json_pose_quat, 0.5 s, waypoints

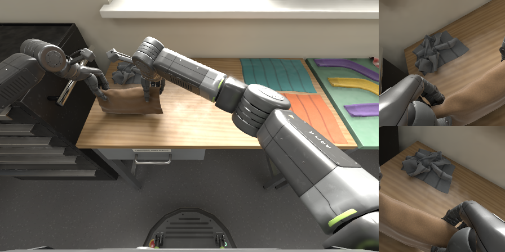R 559 160 870, -20 21 -96, 98 0 -21, 23, tips 14 26 125, 21 64 125, 4 65 125, -12 59 122, -28 61 109. L 560 323 871, -21 -21 -95, -98 1 21, 13, tips 15 -32 125, 20 -60 126, 4 -61 125, -12 -54 122, -28 -56 109. Base. Head 0 52. Camera 102 3 1337, 56 0 -83, 0 -100 0
{"right": {"position": [0.559, 0.160, 0.870], "rotation": [0.147, -0.709, -0.690, 0.001], "gripper": 0.023, "thumb": [0.014, 0.026, 0.125], "index": [0.021, 0.064, 0.125], "middle": [0.004, 0.065, 0.125], "ring": [-0.012, 0.059, 0.122], "little": [-0.028, 0.061, 0.109]}, "left": {"position": [0.560, 0.323, 0.871], "rotation": [0.150, 0.704, -0.694, -0.001], "gripper": 0.013, "thumb": [0.015, -0.032, 0.125], "index": [0.020, -0.060, 0.126], "middle": [0.004, -0.061, 0.125], "ring": [-0.012, -0.054, 0.122], "little": [-0.028, -0.056, 0.109]}, "base": [0.000, 0.000, 0.000], "head": [0.000, 0.907]}

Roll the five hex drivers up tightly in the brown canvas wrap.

{"right": {"position": [0.534, 0.160, 0.850], "rotation": [0.168, -0.709, -0.685, 0.023], "gripper": 0.020, "thumb": [0.015, 0.029, 0.124], "index": [0.021, 0.063, 0.125]}, "left": {"position": [0.534, 0.323, 0.850], "rotation": [0.168, 0.706, -0.688, -0.018], "gripper": 0.011, "thumb": [0.015, -0.034, 0.124], "index": [0.020, -0.057, 0.124], "middle": [0.004, -0.060, 0.125], "little": [-0.028, -0.057, 0.109]}, "head": [-0.002, 0.906]}
